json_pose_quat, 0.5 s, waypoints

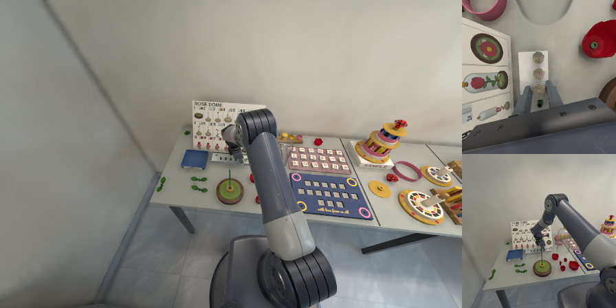R 598 160 36, 7 -28 -96, -97 -25 0, 31. Base. Head 6 50. Camera 18 162 779, 63 6 -77, 10 -100 0
{"arm": {"position": [0.598, 0.160, 0.036], "rotation": [0.090, 0.781, -0.606, 0.118], "gripper": 0.031}, "base": [0.000, 0.000, 0.000], "head": [0.099, 0.878]}

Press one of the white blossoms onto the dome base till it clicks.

{"arm": {"position": [0.598, 0.161, 0.036], "rotation": [0.091, 0.781, -0.606, 0.118], "gripper": 0.022}}
